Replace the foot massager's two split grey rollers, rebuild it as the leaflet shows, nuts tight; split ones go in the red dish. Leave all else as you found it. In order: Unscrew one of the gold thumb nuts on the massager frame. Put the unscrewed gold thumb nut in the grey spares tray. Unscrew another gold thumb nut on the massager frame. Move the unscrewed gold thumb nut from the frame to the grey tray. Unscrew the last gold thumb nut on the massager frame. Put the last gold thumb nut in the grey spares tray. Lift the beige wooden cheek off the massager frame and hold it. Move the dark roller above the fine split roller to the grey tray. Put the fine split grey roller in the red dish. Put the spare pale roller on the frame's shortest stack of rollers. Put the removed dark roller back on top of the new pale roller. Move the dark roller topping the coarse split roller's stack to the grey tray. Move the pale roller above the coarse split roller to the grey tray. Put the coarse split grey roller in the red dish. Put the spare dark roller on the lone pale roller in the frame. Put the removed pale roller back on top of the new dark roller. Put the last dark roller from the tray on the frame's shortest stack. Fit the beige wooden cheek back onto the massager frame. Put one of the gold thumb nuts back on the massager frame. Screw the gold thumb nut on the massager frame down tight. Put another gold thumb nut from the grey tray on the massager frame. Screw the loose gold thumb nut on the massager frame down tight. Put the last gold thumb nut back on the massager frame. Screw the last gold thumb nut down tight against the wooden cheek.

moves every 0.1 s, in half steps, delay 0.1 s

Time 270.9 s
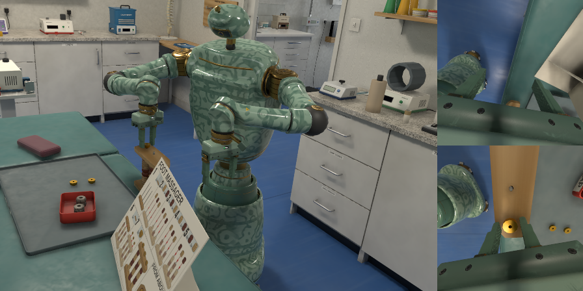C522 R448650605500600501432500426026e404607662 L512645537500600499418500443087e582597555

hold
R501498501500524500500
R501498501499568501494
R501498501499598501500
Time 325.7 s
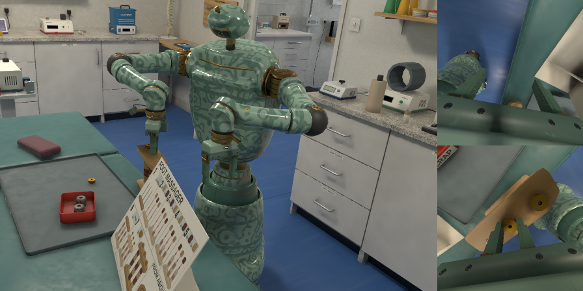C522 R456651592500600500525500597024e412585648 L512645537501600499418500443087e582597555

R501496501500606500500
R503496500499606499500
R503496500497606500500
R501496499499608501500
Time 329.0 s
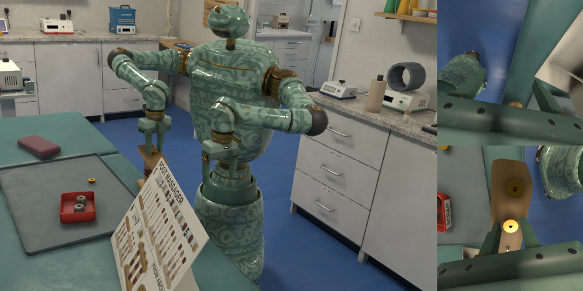C522 R456650592501600500556499583035e412583648 L512645537500600499418500443087e582597555

R501500501500394500500
R500500503501394501500
R500500503501392501500
R500498500500392500500
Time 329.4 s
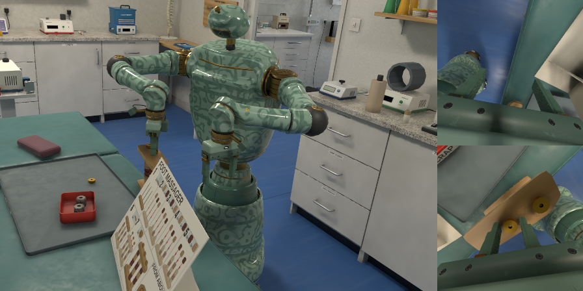C522 R456650592500600501479499598035e411590648 L512645537500600499418500443087e582597555

R500498500500394500500
R501500501500394500500
R501500501500394500500
R501500501500394500500
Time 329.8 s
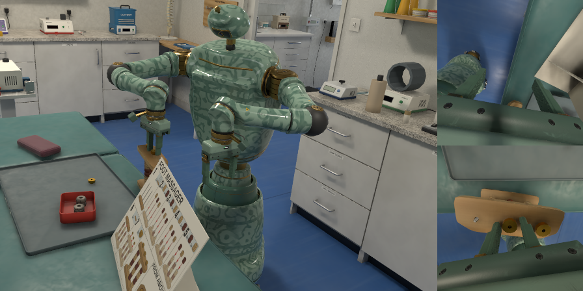C522 R456650592500600500415500553035e411597649 L512645537500600499418500443087e582597555

R501500501500392500500
R500500503501394501500
R499500501501394501500
R501500501501394499500
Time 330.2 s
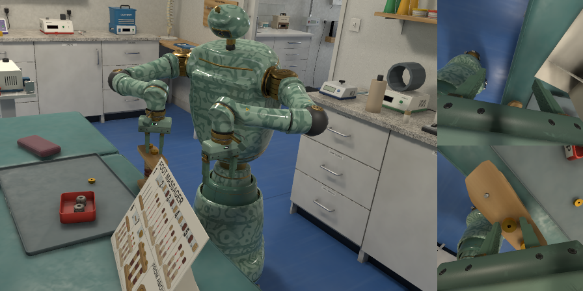C522 R456650592500600500403500476035e412603649 L512645537500600499418500443087e582597555

R501500501501394499500
R501500501500416500500
R500498500500460500500
hold
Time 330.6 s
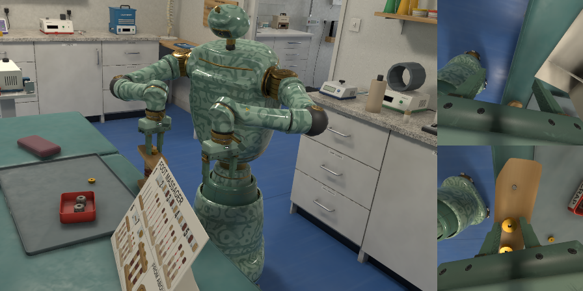C522 R456650592500600500432500426035e414608650 L512645537500600499418500443087e582597555

hold
R501500501500500500481
hold
hold
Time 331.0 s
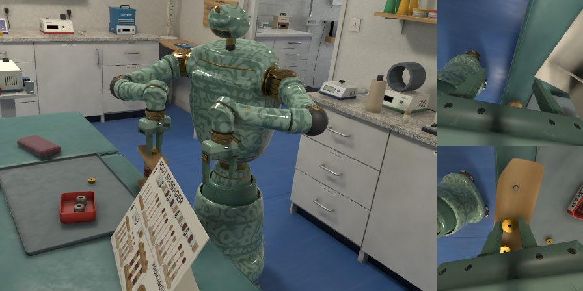C522 R456650592500600500433500426025e414608649 L512645537500600499418500443087e582597555

hold
R500500500500526500500
R500498500499570501500
R500498500499600501500
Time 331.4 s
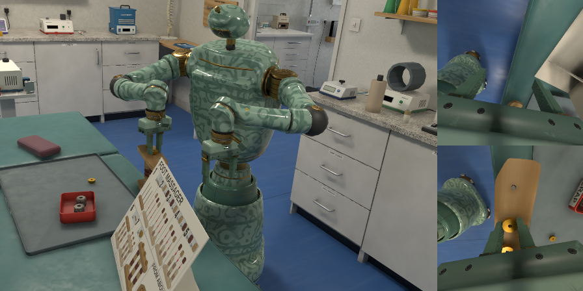C522 R456650592500600500417500444025e413606649 L512645537500600499418500443087e582597555

R500498500499610501500
R499498499499612501500e494472500
R499498499499612501500
R497498500499610501500
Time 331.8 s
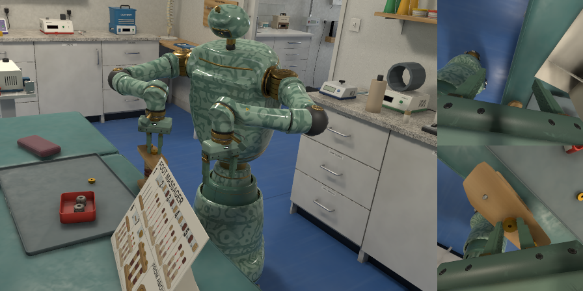C522 R456651592501600500403501524025e412599649 L512645537500600499418500443087e582597555

R497498500499610501500
R499498501499612501500
R500498500499612501500
R499498501499610501500
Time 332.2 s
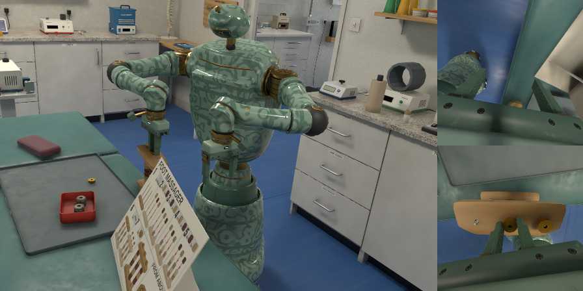C522 R456651592500600500453500588025e411592649 L512645537500600499418500443087e582597555

R499498501499612501500
R499498501500612500500
R501498501500612500500
R501498501500610500500
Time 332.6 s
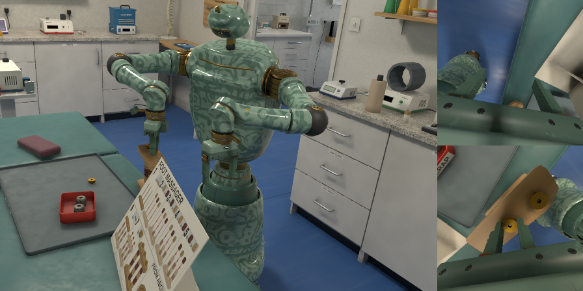C522 R456651591500600500534500594025e412585648 L512645537501600499418500443087e582597555

R502498504499610501500
R502498504499610501500
R500498503500610500500
R500498503499586499500
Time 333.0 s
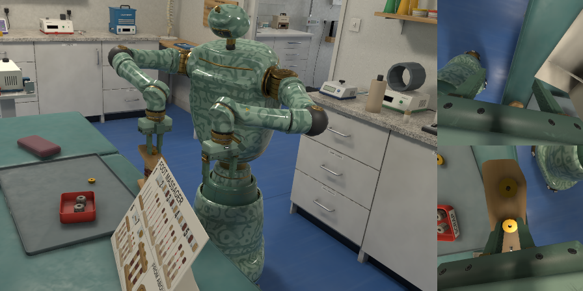C522 R456651591500600500593500538025e413577647 L512645537500600499418500443087e582597555

R500498503500542500500
hold
R503498503500500500500
hold
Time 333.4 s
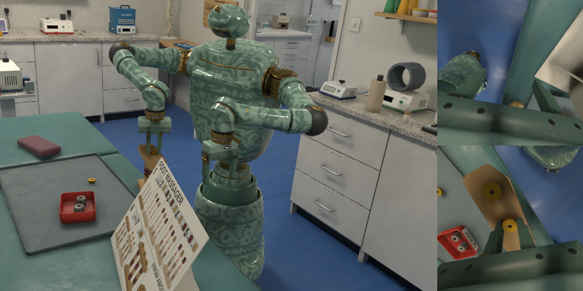C522 R456651591500600500598500519025e414576647 L512645537500600499418500443087e582597555

hold
R503498503500514500500
R503498503500528500500
R501498501500534500500
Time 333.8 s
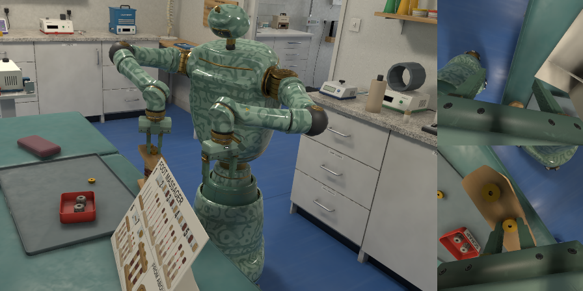C522 R456651592500600500600500509025e414575647 L512645537500600499418500443087e582597555

R500498503501536499500
R500498503501536499500
R501498501500534500500
R501498501500534500500
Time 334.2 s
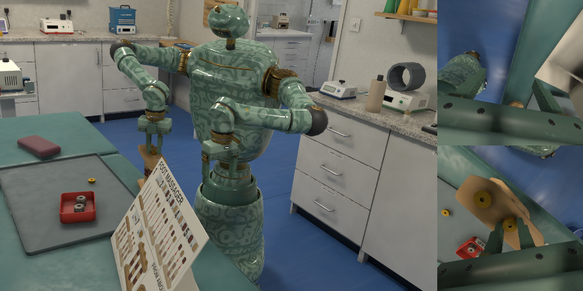C522 R456651592500600500598500483025e415572647 L512645537501600499418500443087e582597555

R501498501500536500500
R501498501500536500500
R501498501500532500500
R501498501500500500500
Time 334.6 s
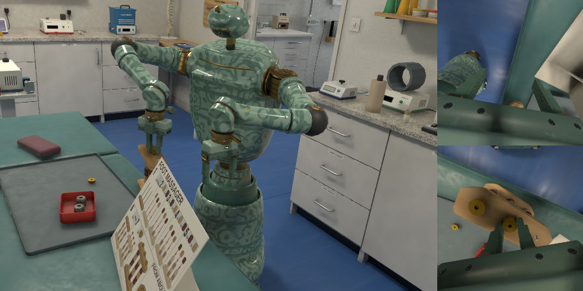C522 R456651592500600500591500458025e416570647 L512645537501600499418500443087e582597555

hold
R500498500
hold
hold
R503498500500502500500
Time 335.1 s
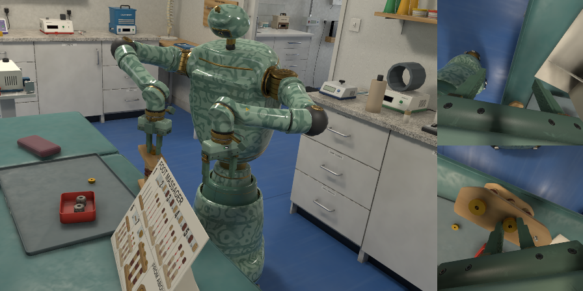C522 R456651592500600500593500463025e416571647 L512645537500600499418500443087e582597555

R503500500500516500500
R500500500500530500500
R499500499499536501500
R499502499499536501500
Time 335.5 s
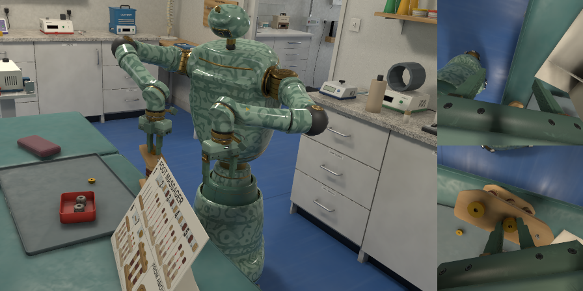C522 R456651592501600501585500447025e417569646 L512645537500600499418500443087e582597555

R499502499499524501500
hold
hold
R500500500500500500500
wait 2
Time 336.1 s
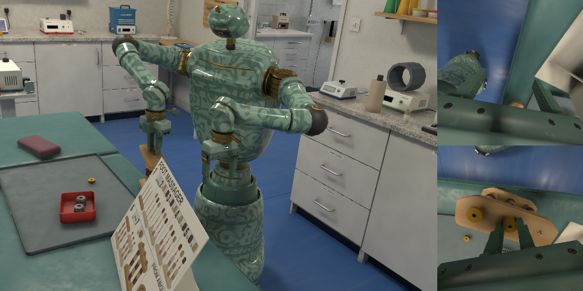C522 R456651592500600500580500440025e417568646 L512645537500600499418500443087e582597555

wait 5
R500500500500500500515
hold
hold
R501498501
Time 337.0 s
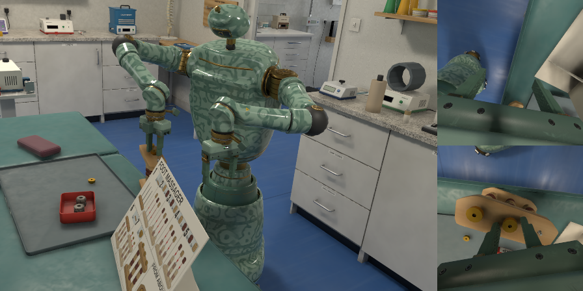C522 R456651592500600501580500440040e417568646 L512645537500600499418500443087e582597555

hold
R499488501500502500500
R497472500
R493466496499498501500
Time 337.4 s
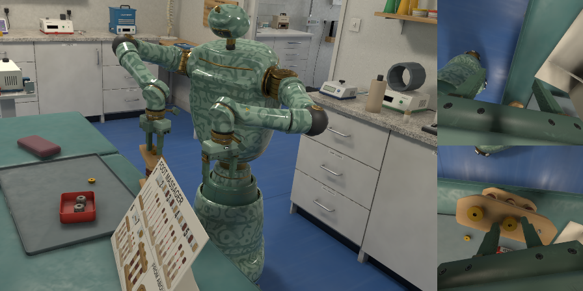C522 R456648592500600500579500439040e417567647 L512645537500600499418500443087e582597555

R485468489497492503500
R467476483494480503500
R444484481494466503500
R426500487494452503500
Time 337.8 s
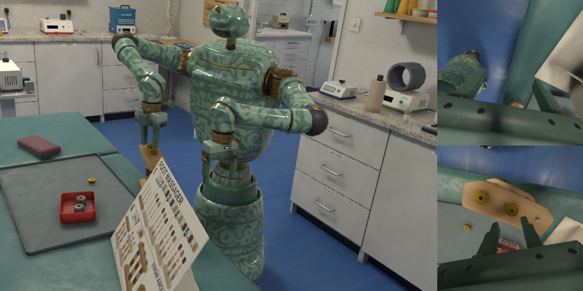C522 R449643588499600497588500452040e414566650 L512645537500600499418500443087e582597555

R412518493494440503500
R407540505496432502500
R404556516499428501500
R408568524500426500500
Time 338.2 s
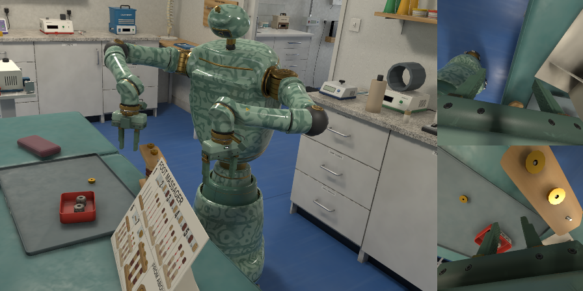C522 R429651588500600493600500499040e405579658 L512645537500600499418500443087e582597555

R412574528501426501500
R417580532503428503500
R422582535503428503500
R427582536503428503500
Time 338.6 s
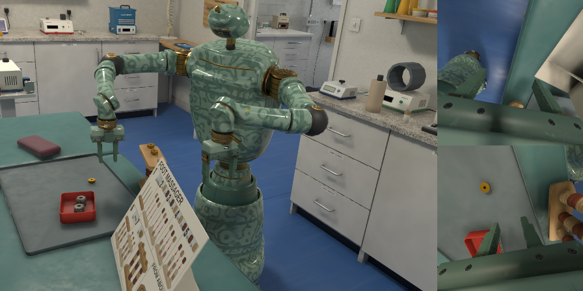C522 R411668594503600496586500551040e400594666 L512645537500600499418500443087e582597555

R428580537504428504500
R441570533504436504500e501538511
R457552523503452506500
R477528514502472504500
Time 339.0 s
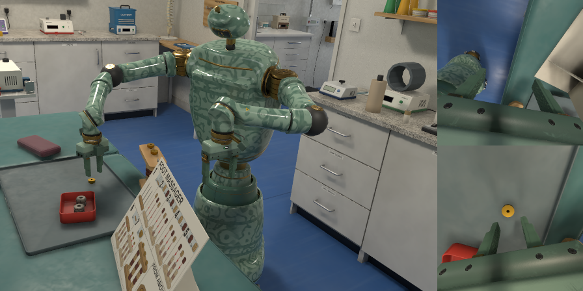C522 R397683601501600500554499584040e400603669 L512645537500600499418500443087e582597555

R492510506500488503500
hold
hold
hold
